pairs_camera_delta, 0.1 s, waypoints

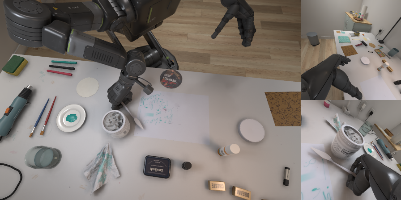R -116 23 685, 5 42 91, -80 56 -21, 0, tips 17 35 106, 19 57 107, 6 43 65, -9 41 58, -21 40 53. L 272 -206 529, -20 91 35, -98 -20 -3, 96, tips 15 12 123, 21 -106 124, 4 -106 125, -13 -107 122, -28 -104 102. Camera 1381, -4 -40 -91

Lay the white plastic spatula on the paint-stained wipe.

R: position x=-1 y=-11 z=-25 rotation rx=-0.6 ry=-0.6 rz=+0.3 grip=-1 thumb thumb_x=+1 thumb_y=+3 thumb_z=-2 index index_x=+1 index_y=-3 index_z=-1 middle middle_x=+0 middle_y=+1 middle_z=-1 ring ring_x=+0 ring_y=+0 ring_z=+0 little little_x=+0 little_y=-1 little_z=+1 | L: position x=+0 y=+0 z=+0 rotation rx=-0.1 ry=+0.0 rz=+0.0
